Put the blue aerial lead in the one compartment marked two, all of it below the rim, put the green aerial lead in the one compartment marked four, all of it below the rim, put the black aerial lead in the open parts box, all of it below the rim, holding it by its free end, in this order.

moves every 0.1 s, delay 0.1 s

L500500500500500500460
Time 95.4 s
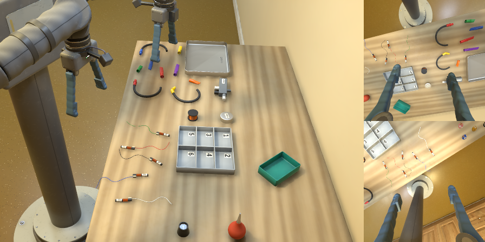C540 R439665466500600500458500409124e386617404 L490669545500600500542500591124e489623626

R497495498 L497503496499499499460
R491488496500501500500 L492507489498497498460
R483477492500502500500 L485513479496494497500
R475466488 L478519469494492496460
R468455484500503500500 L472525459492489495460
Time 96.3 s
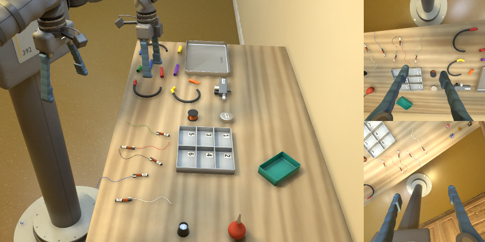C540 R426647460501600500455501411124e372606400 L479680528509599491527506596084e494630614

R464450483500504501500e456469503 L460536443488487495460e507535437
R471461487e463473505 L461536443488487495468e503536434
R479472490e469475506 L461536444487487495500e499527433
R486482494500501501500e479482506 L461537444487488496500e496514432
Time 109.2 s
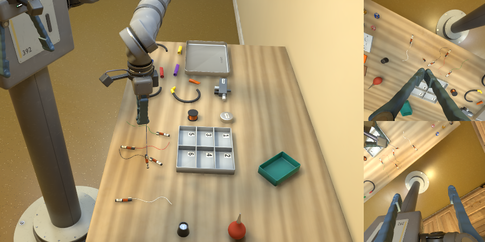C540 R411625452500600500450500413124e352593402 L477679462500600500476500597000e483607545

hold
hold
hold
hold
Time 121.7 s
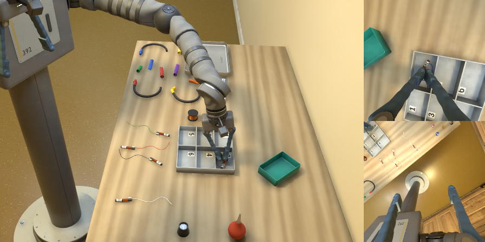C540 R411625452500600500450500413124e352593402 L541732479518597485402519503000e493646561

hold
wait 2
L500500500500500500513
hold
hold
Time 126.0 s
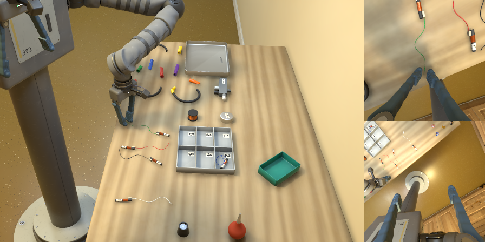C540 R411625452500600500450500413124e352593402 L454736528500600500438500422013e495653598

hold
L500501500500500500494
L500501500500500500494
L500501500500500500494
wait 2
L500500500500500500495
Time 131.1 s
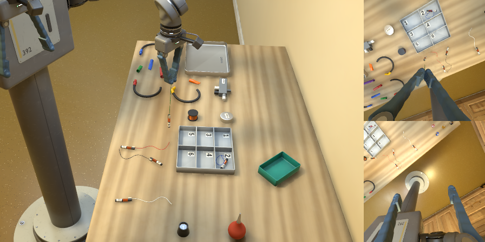C540 R411625452500600500450500413124e352593402 L496677511500600500438500422000e496616594

hold
hold
hold
hold
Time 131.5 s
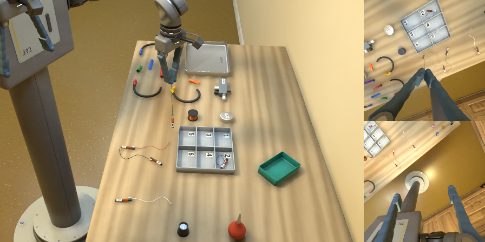C540 R411625452500600500450500413124e352593402 L496677511500600500438500422000e496616594

hold
hold
hold
hold
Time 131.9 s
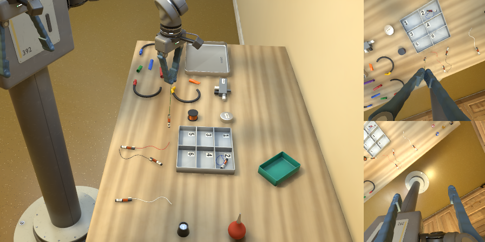C540 R411625452500600500450500413124e352593402 L496677511500600500438500422000e496616594

hold
hold
hold
hold
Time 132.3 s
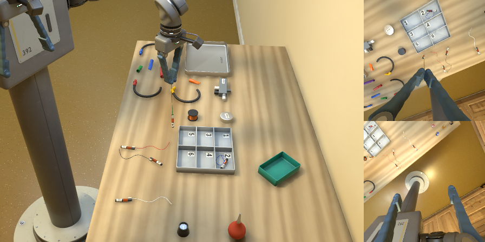C540 R411625452500600500450500413124e352593402 L496677511500600500438500422000e496616594

hold
hold
hold
hold
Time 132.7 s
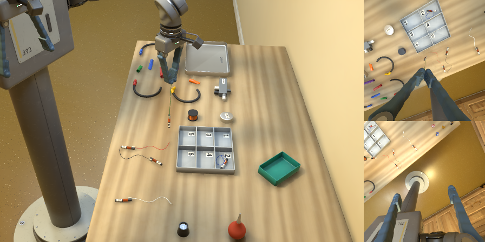C540 R411625452500600500450500413124e352593402 L496677511500600500438500422000e496616594

hold
hold
hold
hold
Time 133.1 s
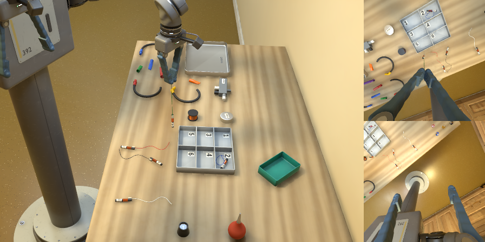C540 R411625452500600500450500413124e352593402 L496677511500600500438500422000e496616594

hold
hold
hold
hold
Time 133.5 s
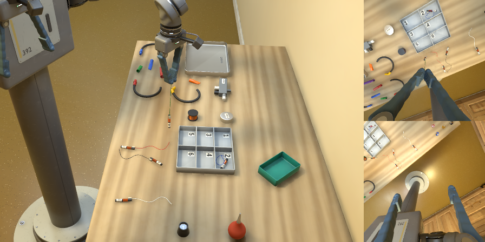C540 R411625452500600500450500413124e352593402 L496677511500600500438500422000e496616594

hold
hold
hold
hold
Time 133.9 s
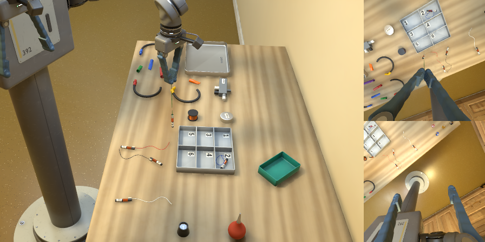C540 R411625452500600500450500413124e352593402 L496677511500600500438500422000e496616594

hold
hold
hold
hold
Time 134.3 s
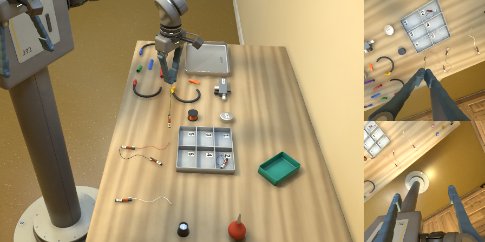C540 R411625452500600500450500413124e352593402 L496677511500600500438500422000e496616594

hold
hold
L502499497500502500500
L505498493500504500500
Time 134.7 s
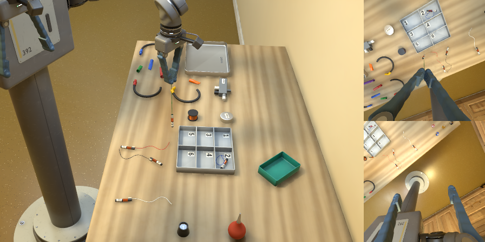C540 R411625452500600500450500413124e352593402 L496677511500600500438500422000e496616594

L510496487499510499500
L514496481499516499500
L520497473498524498500
L525498465498530497500
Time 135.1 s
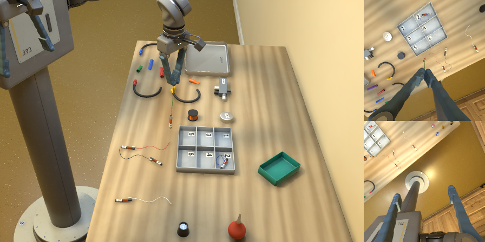C540 R411625452500600500450500413124e352593402 L499676507500600499429500429000e496615591

L532499457498536496500
L536500452499539496500
L539500448499540496500
L539500447499538496500
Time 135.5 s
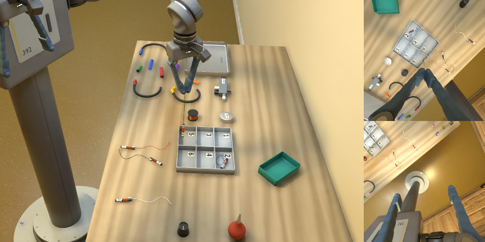C540 R411625452500600500450500413124e352593402 L508676494502600498408501461000e495613580

L538500449498534496500
L534501454499528496500
L529506460499520496500
L523512466499513497500
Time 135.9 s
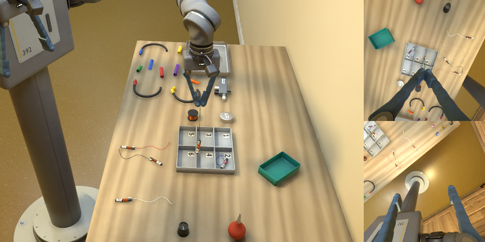C540 R411625452500600500450500413124e352593402 L520676478504600496400504496000e492612563

L517520475
L512526484
L507526489
L503523493
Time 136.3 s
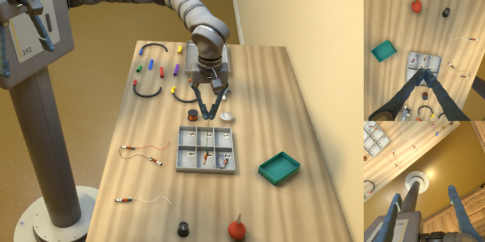C540 R411625452500600500450500413124e352593402 L525682470505600495400505504000e488616551

L501517501
L500513510
L500511519
L501510522
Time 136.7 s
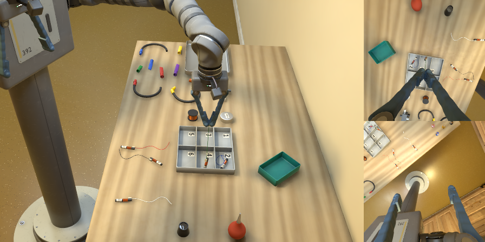C540 R411625452500600500450500413124e352593402 L526688471506600495400506504000e489620550

L501512518
L501516512
L501521506
L500525504
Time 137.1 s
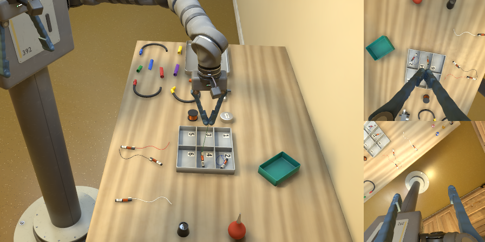C540 R411625452500600500450500413124e352593402 L526692476506600494400506504000e492621558

L501529509
L501529514
L501522513
hold
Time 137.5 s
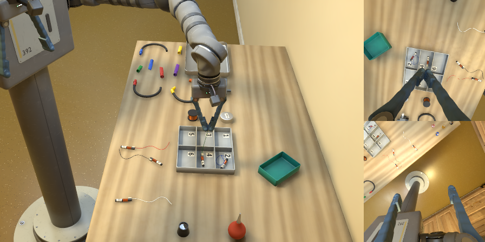C540 R411625452500600500450500413124e352593402 L526700479506600494400506504000e493626560

hold
hold
hold
hold
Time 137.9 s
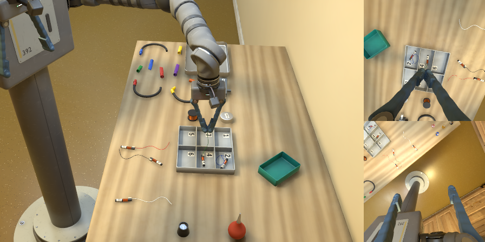C540 R411625452500600500450500413124e352593402 L526702480506600494400506504000e494627562

hold
hold
hold
L502508505
L503515509
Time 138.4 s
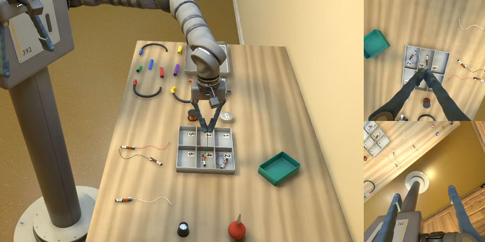C540 R411625452500600500450500413124e352593402 L526702480506600494400506504000e494627562

L501522509
L497525503
L492527494
L489529487
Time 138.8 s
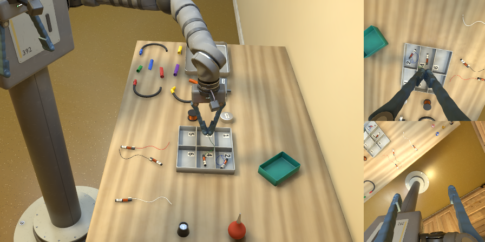C540 R411625452500600500450500413124e352593402 L527708483506600494400506504000e495630564

L489531480
L491532475
L496533472
L501531471
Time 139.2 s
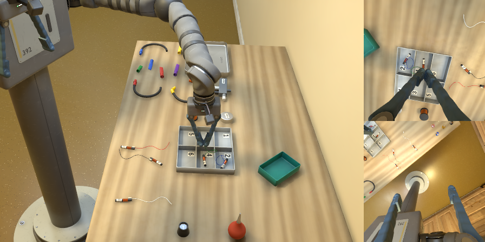C540 R411625452500600500450500413124e352593402 L523717478506600495400506504000e493636558

L506529475
L510526481
L513522494
L514518508
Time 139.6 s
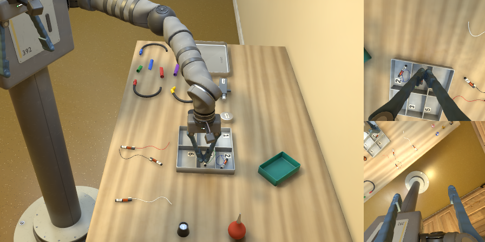C540 R411625452500600500450500413124e352593402 L524726469505600495400505504000e487643547

L511512523
L507507534
L500505539
L496503538
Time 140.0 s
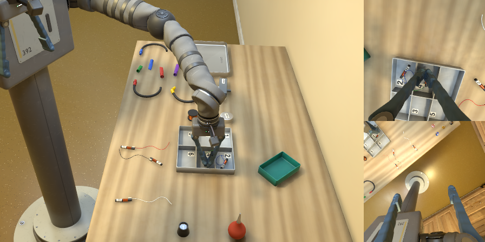C540 R411625452500600500450500413124e352593402 L528731474506600495400506504000e489645550

L495502528
hold
L498500506
hold
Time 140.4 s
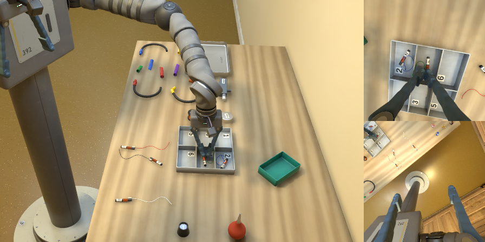C540 R411625452500600500450500413124e352593402 L527732484506600494400507504000e493644562

hold
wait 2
L500497498
L498484490
L496467482
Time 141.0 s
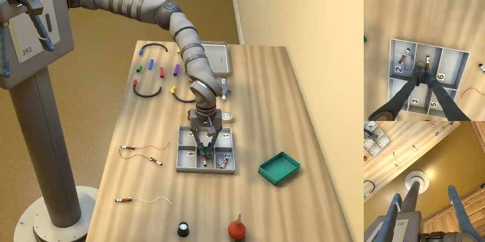C540 R411625452500600500450500413124e352593402 L527732484506600494400506504000e493644563

L494445479
L493429482
L492422490
L491424495e500458503
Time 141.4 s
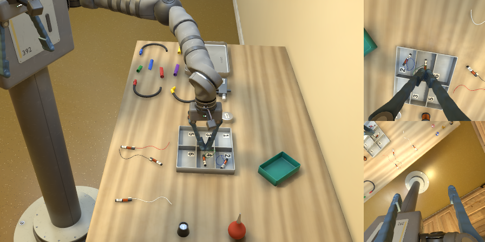C540 R411625452500600500450500413124e352593402 L526718479506600494400506504000e493636559

L493438499e500467504
L496455500
L500479501
L504499502
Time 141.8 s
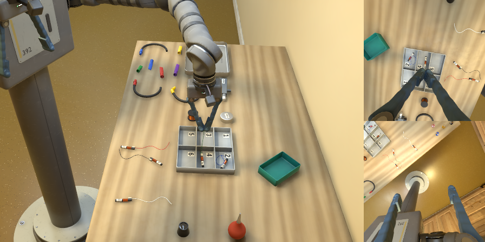C540 R411625452500600500450500413124e352593402 L523697477506600494400507504000e493625560

L510511504
L514516506
L512517507
L505517508
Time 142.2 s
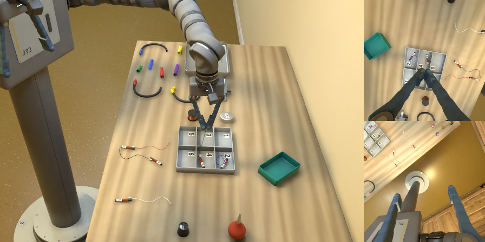C540 R411625452500600500450500413124e352593402 L525698478506600494400506504000e493625560

L501512506
hold
hold
hold
